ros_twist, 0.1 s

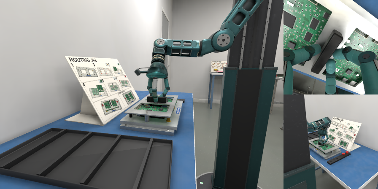R 255 -420 76, 1 0 -100, -100 -8 -1, 20, tips 0 -29 152, 11 7 148, -11 6 148. Base. Camera 897 -226 232, -90 -38 -21, -39 92 -2

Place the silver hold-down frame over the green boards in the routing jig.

twist: {linear: {x: 0.000, y: 0.000, z: 0.000}, angular: {x: 0.00, y: 0.00, z: 0.00}}
gripper: {position: 0.043}
thumb: {thumb_x: 0.000, thumb_y: 0.000, thumb_z: 0.000}
index: {index_x: 0.000, index_y: 0.000, index_z: 0.000}
middle: {middle_x: -0.010, middle_y: 0.003, middle_z: 0.001}
cmd_vel: {linear: {x: 0.000, y: 0.000}, angular: {z: 0.00}}
